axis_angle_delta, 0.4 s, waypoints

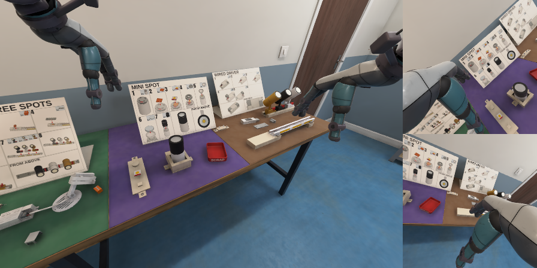R 565 -403 1057, -1 12 -99, 99 -15 -3, 119, tips 21 -14 152, 34 130 154, 9 130 155. L 705 173 1130, 0 0 -100, -100 0 0, 119, tips 21 14 152, 34 -130 154, 9 -130 154. Base. Camera 262 -16 1260, 82 -15 -56, -18 -98 0

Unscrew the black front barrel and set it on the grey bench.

right position: 2.4 3.5 -2.0; rotation: 0.74 0.37 -0.57 5.9; thumb: 0.0 0.0 0.0; index: 0.0 0.0 0.0; middle: -0.1 0.0 0.0
left position: 0.0 0.0 0.0; thumb: 0.0 0.0 0.0; index: 0.0 0.0 0.0
base: 0.0 0.0 0.0
